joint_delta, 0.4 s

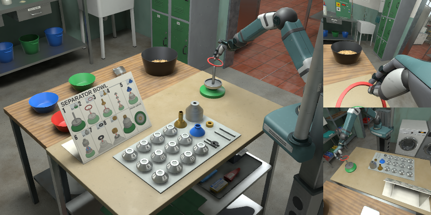R joints -1 43 89 0 38, 771 44 204, 28 37 -88, 88 -48 7, 1, tips 16 39 125, 24 55 126, 7 54 125. Torso joints 755. Base. Camera -883 1121 1158, 76 -34 -55, -41 -91 0

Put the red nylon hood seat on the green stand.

R502586507378533499t501511497i499495498m500495498 B500500500
